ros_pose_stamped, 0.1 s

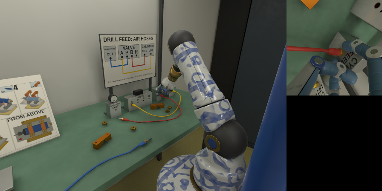R 591 -303 901, 51 1 -86, 86 -1 51, 36, tips 0 28 102, 22 12 146, -22 12 146. Base. Camera -73 411 1277, 72 -59 -36, -64 -77 -1
pose: {position: {x: 0.5906, y: -0.3033, z: 0.9014}, orientation: {x: 0.685, y: 0.679, z: 0.189, w: 0.184}}
gripper: {position: 0.0360}
thumb: {thumb_x: 0.0000, thumb_y: 0.0282, thumb_z: 0.1020}
index: {index_x: 0.0217, index_y: 0.0122, index_z: 0.1462}
middle: {middle_x: -0.0220, middle_y: 0.0117, middle_z: 0.1462}
base: {forward: 0.0000, left: 0.0000, turn_left: 0.000}

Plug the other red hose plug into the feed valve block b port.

pose: {position: {x: 0.5893, y: -0.3032, z: 0.9041}, orientation: {x: 0.685, y: 0.679, z: 0.190, w: 0.183}}
gripper: {position: 0.0355}
thumb: {thumb_x: 0.0000, thumb_y: 0.0281, thumb_z: 0.1020}
index: {index_x: 0.0213, index_y: 0.0120, index_z: 0.1461}
middle: {middle_x: -0.0210, middle_y: 0.0127, middle_z: 0.1462}
base: {forward: -0.0001, left: 0.0000, turn_left: 0.000}
